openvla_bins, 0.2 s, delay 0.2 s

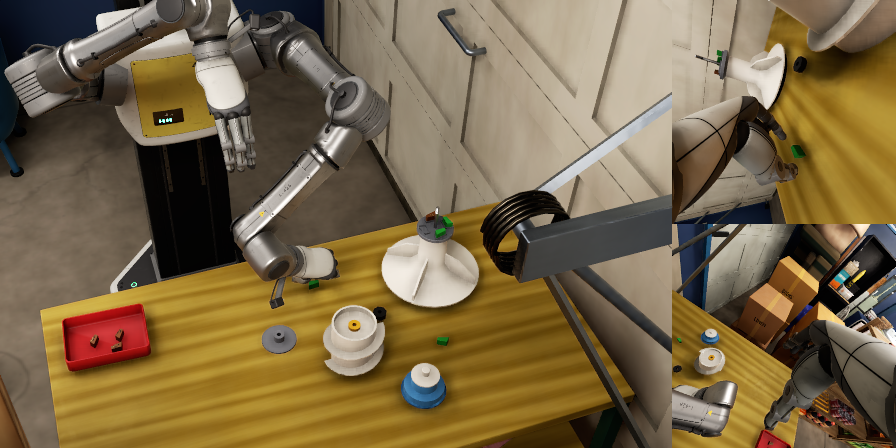R -171 -144 1584, -1 71 71, 33 67 -67, 104, tips 9 -10 133, 25 112 135, 7 113 135, -11 113 131. L -47 119 2020, -11 25 96, -98 13 -15, 27, tips 14 -21 134, 16 -81 136, 7 -47 80, -11 -44 71. Base. Camera 1544, 1 -71 -70

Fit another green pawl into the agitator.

128 128 128 128 128 128 255 128 128 128 128 128 128 128 128 128 128 128 128 128 132 132 128 128 128 40 128 127 128 128 131 128 128 128 128 128 128 128 128 128 128
